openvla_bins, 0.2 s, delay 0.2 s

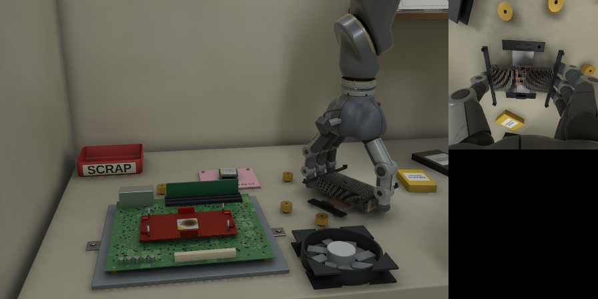R 236 67 883, 1 94 34, -61 -27 75, 121, tips 0 -76 176, 30 67 178, 0 68 178, -30 67 178. Base. Camera 398, 0 -94 -34

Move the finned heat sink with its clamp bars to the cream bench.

128 129 128 128 128 128 202 128 122 127 128 133 127 128 132 127 128 132 128 128 128 128
